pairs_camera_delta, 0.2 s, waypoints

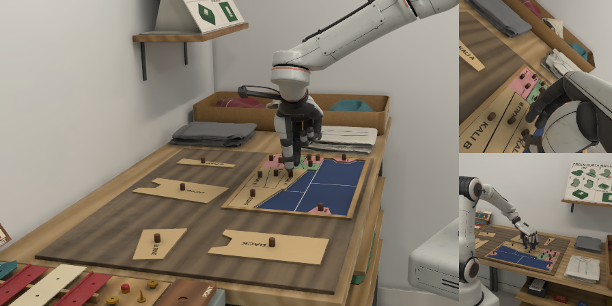R 153 20 1547, 5 95 31, 20 -31 93, 20, tips 21 46 177, 34 87 178, 8 87 178, -14 57 94, -31 56 84. Base. Camera 503, -3 -96 -27

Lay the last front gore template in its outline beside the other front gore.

position x=-15 y=-18 z=+5 rotation rx=-0.7 ry=-1.3 rz=-0.2 grip=+1 thumb thumb_x=+0 thumb_y=+0 thumb_z=+0 index index_x=+0 index_y=+1 index_z=+0 middle middle_x=+0 middle_y=+0 middle_z=+0 ring ring_x=+0 ring_y=+0 ring_z=+0 little little_x=+1 little_y=+0 little_z=+0 | base forward=+0 left=+0 turn_left=+0.0
